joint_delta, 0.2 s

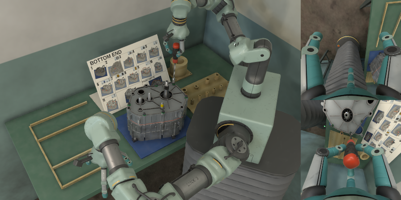R joints 120 57 -86 119 -112 134 -115, 372 -273 380, 2 0 -100, 67 -74 1, 27, tips 0 -22 146, 19 10 146, -18 11 146. L joints 117 67 -97 111 -120 128 -11, 409 368 312, 0 0 -100, 98 -19 0, 142, tips 0 82 146, 71 -41 147, -71 -41 147. Torso joints 352. Base. Camera 53 927 1295, 24 -67 -70, -94 -35 0

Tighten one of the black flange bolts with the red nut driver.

R494500503502496501537485t500510496i489493494m512492494 Lt500500500i500500500m500500500 B500500500
